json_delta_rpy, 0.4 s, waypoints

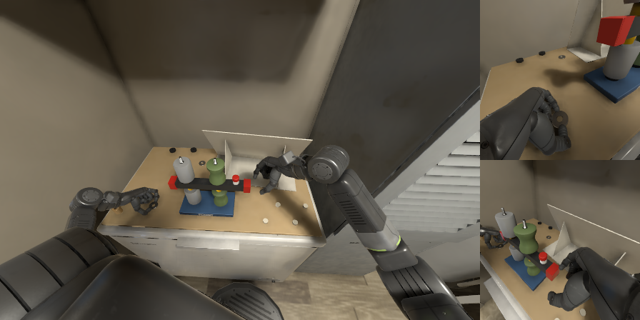R 388 105 1062, -32 39 -87, 77 64 1, 32, tips 16 15 124, 15 79 125, 6 43 74, -10 40 66, -22 39 59. L 247 513 859, 9 -49 -87, -99 -17 0, 17, tips 17 -24 107, 17 -68 108, 6 -44 67, -10 -40 60, -21 -40 54. Base. Head 23 44. Camera 65 35 1481, 66 28 -70, 40 -92 0

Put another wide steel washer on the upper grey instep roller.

{"right": {"position": {"x": -0.7, "y": -0.4, "z": -0.2}, "thumb": {"thumb_x": 0.6, "thumb_y": -0.1, "thumb_z": 0.5}, "index": {"index_x": 0.0, "index_y": 0.1, "index_z": 0.0}, "middle": {"middle_x": 0.0, "middle_y": 0.0, "middle_z": 0.1}, "ring": {"ring_x": 0.0, "ring_y": 0.0, "ring_z": 0.1}, "little": {"little_x": 0.1, "little_y": 0.0, "little_z": 0.1}}, "left": {"position": {"x": -0.1, "y": -1.3, "z": 16.9}, "rotation": {"roll": -0.6, "pitch": -0.4, "yaw": 0.2}, "grip": 0.13, "thumb": {"thumb_x": -0.3, "thumb_y": -2.3, "thumb_z": -1.5}, "index": {"index_x": 0.7, "index_y": 4.4, "index_z": -1.8}, "middle": {"middle_x": 0.0, "middle_y": -1.0, "middle_z": -2.0}, "ring": {"ring_x": 0.0, "ring_y": -0.8, "ring_z": -0.6}, "little": {"little_x": 0.3, "little_y": -0.9, "little_z": -1.4}}, "base": {"forward": 0.0, "left": -0.1, "turn_left": 0.0}}
